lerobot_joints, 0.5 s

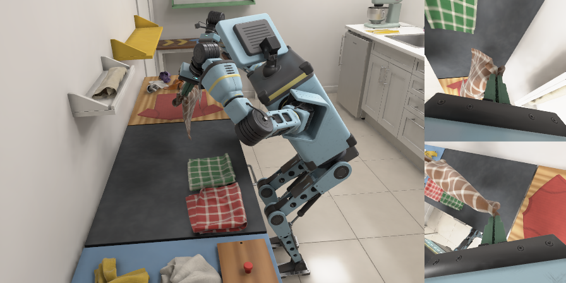R joints 141 59 -51 110 113 -103 29, 434 -259 1165, 37 40 -84, 58 -80 -13, 2. L joints 139 50 -58 100 -77 94 -31, 524 213 1153, 42 -42 -80, 90 11 41, 3. Torso joints 304. Base. Camera 481 1492 1600, -4 -88 -46, -100 6 -4
{"right_j1.pos": 140.5, "right_j2.pos": 59.0, "right_j3.pos": -50.6, "right_j4.pos": 109.6, "right_j5.pos": 113.1, "right_j6.pos": -103.0, "right_j7.pos": 29.0, "right_grip.pos": 2, "left_j1.pos": 139.2, "left_j2.pos": 49.8, "left_j3.pos": -58.4, "left_j4.pos": 100.1, "left_j5.pos": -77.3, "left_j6.pos": 94.1, "left_j7.pos": -31.3, "left_grip.pos": 2, "t1.pos": 303.6, "forward.pos": 0.0, "left.pos": 0.0, "turn_left.pos": 0.0}

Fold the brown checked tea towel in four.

{"right_j1.pos": 137.8, "right_j2.pos": 64.0, "right_j3.pos": -48.0, "right_j4.pos": 117.2, "right_j5.pos": 107.1, "right_j6.pos": -97.1, "right_j7.pos": 23.8, "right_grip.pos": 4, "left_j1.pos": 136.1, "left_j2.pos": 56.9, "left_j3.pos": -56.2, "left_j4.pos": 114.3, "left_j5.pos": -89.1, "left_j6.pos": 84.1, "left_j7.pos": -33.9, "left_grip.pos": 0, "t1.pos": 303.6, "forward.pos": 0.0, "left.pos": 0.0, "turn_left.pos": 0.0}
